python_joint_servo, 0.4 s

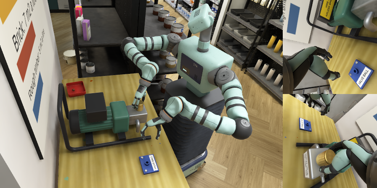R joints 95 38 -74 109 86 -92 99, 482 25 175, -3 -5 -100, 92 39 -5, 51, tips 13 8 104, 20 70 106, 5 71 105. L joints 61 70 -46 117 70 -83 53, 554 246 174, 24 30 -93, -88 46 -8, 49, tips 12 -8 104, 20 -70 105, 5 -70 105. Torso joints 223. Base. Camera 982 738 963, -45 -63 -63, -85 53 7
right.servo_j([1.657, 0.667, -1.289, 1.902, 1.509, -1.611, 1.723])
right.gripper.move(0.051)
right.move_thumb(0.013, 0.008, 0.104)
right.move_index(0.020, 0.070, 0.106)
right.move_middle(0.005, 0.071, 0.105)
left.servo_j([1.069, 1.216, -0.811, 2.046, 1.219, -1.455, 0.931])
left.gripper.move(0.049)
left.move_thumb(0.012, -0.008, 0.104)
left.move_index(0.020, -0.070, 0.105)
left.move_middle(0.005, -0.070, 0.105)
torso.move(0.223)
base.move(0.000, 0.000, 0.000)

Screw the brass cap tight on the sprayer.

right.servo_j([1.478, 0.715, -1.088, 1.755, 1.796, -1.286, 0.422])
right.gripper.move(0.050)
right.move_thumb(0.012, 0.007, 0.104)
right.move_index(0.020, 0.071, 0.106)
right.move_middle(0.006, 0.070, 0.105)
left.move_thumb(0.012, -0.009, 0.104)
